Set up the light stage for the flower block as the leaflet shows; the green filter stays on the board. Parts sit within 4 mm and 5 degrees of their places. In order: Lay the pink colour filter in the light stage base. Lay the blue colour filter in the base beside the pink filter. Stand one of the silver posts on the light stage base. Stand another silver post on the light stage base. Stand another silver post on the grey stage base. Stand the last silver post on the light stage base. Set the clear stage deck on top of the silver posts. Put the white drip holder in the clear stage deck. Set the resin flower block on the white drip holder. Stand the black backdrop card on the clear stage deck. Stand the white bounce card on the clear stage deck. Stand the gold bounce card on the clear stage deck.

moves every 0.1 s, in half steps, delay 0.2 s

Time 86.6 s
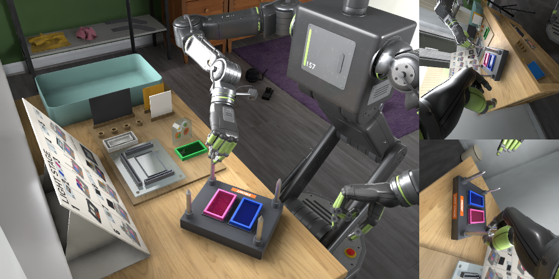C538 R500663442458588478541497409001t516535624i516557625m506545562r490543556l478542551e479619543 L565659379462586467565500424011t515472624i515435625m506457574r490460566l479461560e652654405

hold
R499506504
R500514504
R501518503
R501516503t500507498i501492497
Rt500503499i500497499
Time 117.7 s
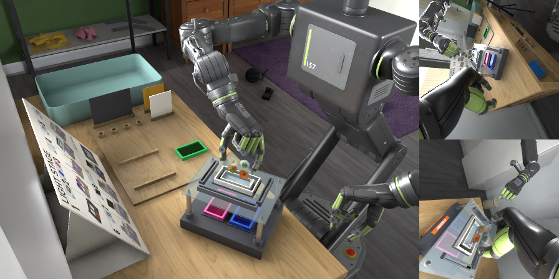C538 R514646420483591463590499456044t515508624i515587626m506545563r490543556l478542551e486613518 L565659378461586466565500424012t515473624i515434625m507457574r490460566l479461560e667608398

Rt501514500i501487500
Rt500505500i500496500
R501498503t500499500i500501500
R500494504t500497500i500503500
R501482503t500495500i500505500
R499470502t500491500i500508500m500499505r500498503l500498504
R501458503t500494500i500505500m500498507r500497504l500499503
R501454503m500498508r500500505l501498505
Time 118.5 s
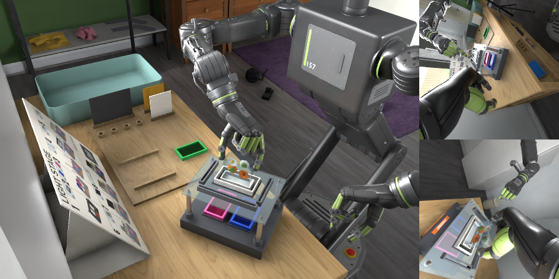C538 R514645420483591463590499456049t514504624i515590626m506545563r490543556l478542551e486613518 L565659377461586466565500424012t515473624i515434625m507457574r490460566l479461560e667608398

R500458504m500500506r500500503
R499470504r500500502l500500502
R499484502m500500502r500500502l500500502
R501494503r500500502l501499502
Rm500500501r500500502l501499503
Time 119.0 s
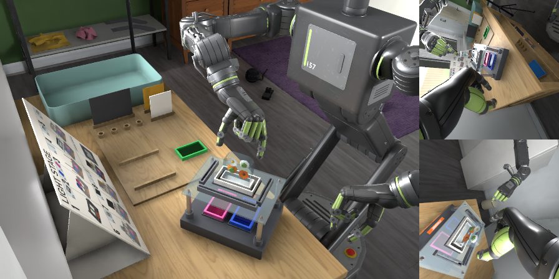C538 R514636420483591463590499456057t514498624i515595626m506544573r490541562l478539556e486608517 L565659378461586466565500424012t515473624i515434625m507457574r490460566l479461560e667608398

Rr500500502
Rr500500502
hold
Rr500499501
R499498504
Re500490500
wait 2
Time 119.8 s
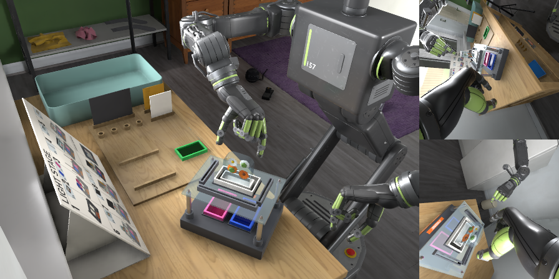C538 R514635420483591463590499456057t514498624i515595626m506544574r490540566l479539560e486608517 L565659378461586466565500424012t515473624i515434625m507457574r490460566l479461560e667608398

hold
Rt501500500i501500500m500500501
Rt501498500i503503500m499501512
Rt500494500i505507500m499509532
Rt500491499i507509499m499538546
Rt500493499i506507499m501559536
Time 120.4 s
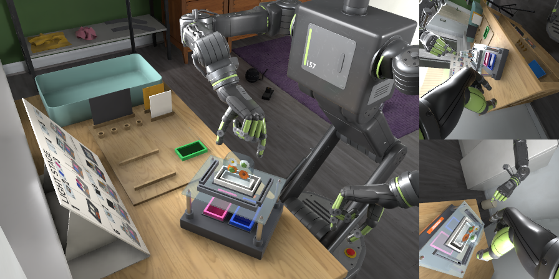C538 R514635420483591463590499456057t515497624i516596626m506543578r490540566l479539560e486606517 L565659378461586466565500424012t515473624i515434625m507457574r490460566l479461560e667607398

Rm501545517
Rm501527502
Rm501511500
Rm500506500
Rt500501500i500501500m500501500
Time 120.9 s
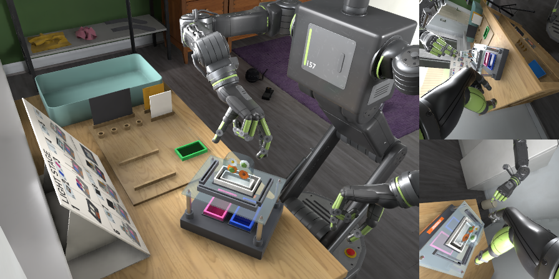C538 R514635420483591463590499456096t515488623i523604625m506600626r490540566l479539560e486606517 L565659378461586466565500424012t515473624i515434625m507457574r490460566l479461560e667607398

R493490512500502500500
R482480525500504500500t500503501i500497501m500498500
R463482544500506500500i500497501m500497500
R449496559500508500500t500504501i500497501m500499500
R439508568499510502500t500504501i500496500m500496500
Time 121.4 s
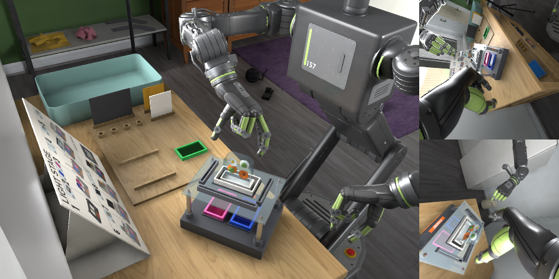C538 R512633422483591464589499455096t515490623i523604625m506605626r490540566l479539560e485606519 L565659377461586466565500424012t515473624i515434625m507457574r490460566l479461560e667607398

R436510569499512502500t500502501i500501500m500500499
R439512568500512500500t500507501i500499500m500497500r500500499l500501499e484508573
R439512568500510500500t500503500i500496500m500495500r500500501l500501500e487506570
R439510568501510503500i500491500r500500501
R436510569501510503500t500502499m500495500
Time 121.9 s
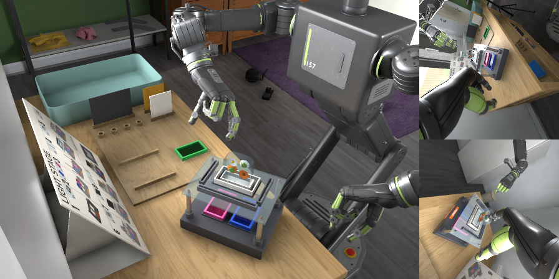C538 R496635439479591465584499446093t515494625i524602626m506602625r490540566l479539559e479609538 L565659378461586466565500424012t515473624i515434625m507457574r490460566l479461560e667608398

R436512569499510502500t500506500i501498498m500495500
R436512569500510500500m500495500r500500499
R439512568500510500500t500506499i500497500m500495500e504502562
R438512570499512502500t500503499i500496500m500495500
R438510570499512502500m500495500
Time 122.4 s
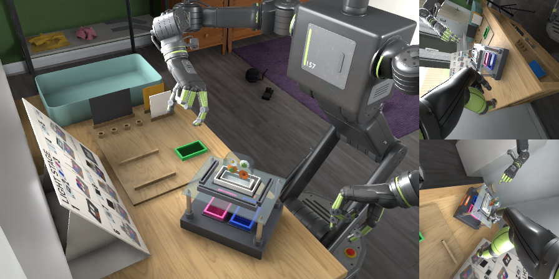C538 R479638457474591467579500439075t515502625i524592626m506593625r490540567l479539559e478612556 L565659378461586466565500424012t515473624i515434625m507457574r490460566l479461560e667607398

R438510570501510503500t500503500i500495500m500495500
R436512569501510503500t500505500m500495500
R439512568500510500500i500494500m500495500
R439512568500510500500t500504500m500495500
R439510568499512502500t500504500i500494500m500495500e511498537
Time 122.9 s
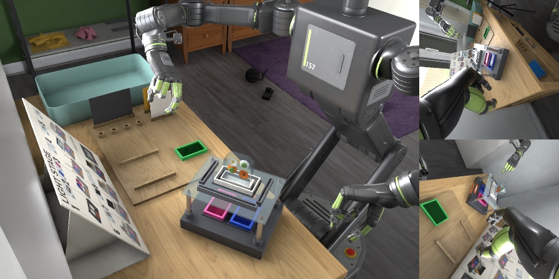C538 R461642475469590469573501431063t515508624i524586626m506585625r490540566l479539559e481614572 L565659378461586466565500424012t515473624i515434625m507457574r490460566l479461560e667608398

R439512568499512502500t500504500m500495500e512496535
R439512568499510502500t500506500i500495500m500495500
R439512568501510503500t500504500i500495500m500495500
R439512568501510503500t500506500i500494500m500495500
R439510568499512502500i500494500m500495500
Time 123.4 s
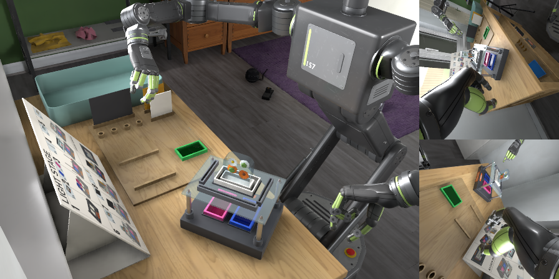C538 R444645493466590472565501424048t515514624i524578626m506577625r490540566l479539559e484614582 L565659378461586466565500424012t515473624i515434625m507457574r490460566l479461560e667608398

R440510569499512502500t500506500i500494500m500495500
R441510567499510502500i500494500m500495500
R439512568499510502500t500506500i500493500m500495500e498498499
R440516564502510501500m500495500e497496492
R443522561501510503500t499504500m500496500e497498492
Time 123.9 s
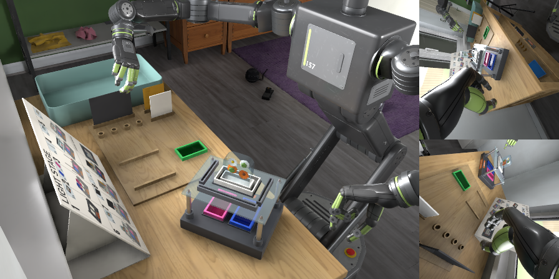C538 R427649511462589475557502418032t516522624i524569626m506569625r490540566l479539559e486616586 L565659378461586466565500424012t515473624i515434625m507457574r490460566l479461560e667608398

R461532545499508502500t499504500
R483538521t500502499i500498499
R499528504t500501500i500500499
Rt500503499i500498499m500498499
Rt501508498i499497499m500496498r500500498l500500498
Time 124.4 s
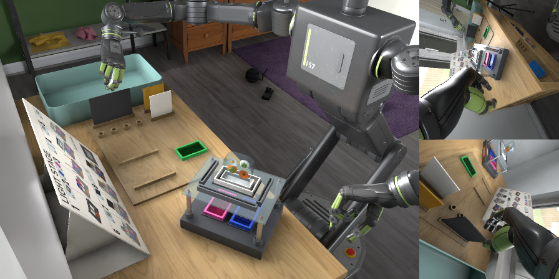C538 R414657524460589477551502414021t515528624i524563626m506564625r490540566l479539559e485617584 L565659378462586466565500424012t515473624i515434625m507457574r490460566l479461560e667608398

Rt501514496i499494498m500493497r500500497
Rt501512497i499495499r500500497l501500497
R501498503t500506499r500500497
R502502501502500501500t499490503i501506502m500504502r500500503l500500502
R503516499t499494502i501503501m500502502r500500503
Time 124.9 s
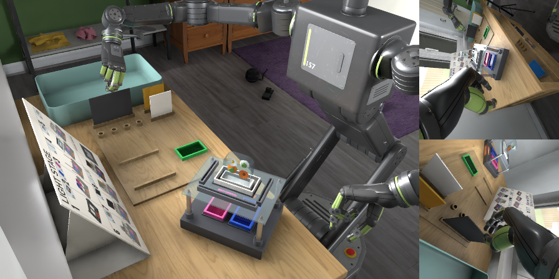C538 R414658524459589478551502414001t516541621i523557623m506557623r490540563l479540557e485617584 L565659378461586466565500424012t515473624i515434625m507457574r490460566l479461560e667608398

R502528494502500501500t499497502i501499501m500500502r500500503
R501532496t500501501i500497500m500497501
R502526501t500502502i500497501m500496501
R503512503t500503501i500496501m500496501
Rt500504500i500496500m500495500
